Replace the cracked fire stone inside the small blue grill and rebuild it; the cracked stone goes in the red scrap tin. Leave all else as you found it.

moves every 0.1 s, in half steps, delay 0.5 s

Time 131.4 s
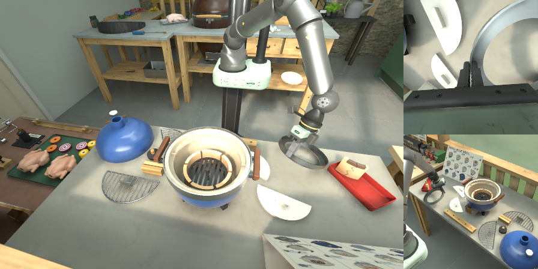C543 R578638366464591479579542545003e578522441

R500418502498502502500
R473414495500506498500
R453418492501510496500
R434428488501514496500
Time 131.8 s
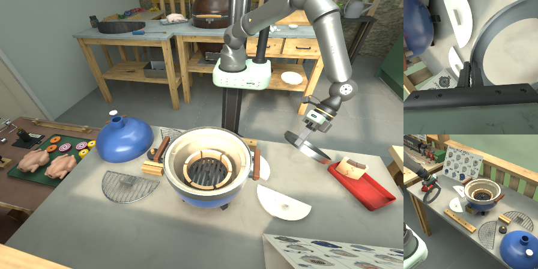C543 R585627369445577468567564538003e592521451

R424436485501518496500
R417444484501518496500
R413446483501518496500
R411452485501520496500
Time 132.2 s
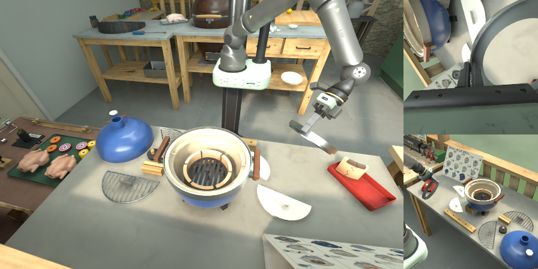C543 R581608369441575469566567535003e586511455

R409458483501520496500
R407462481501520494500
R405464484501520494500
R405466484501520494500
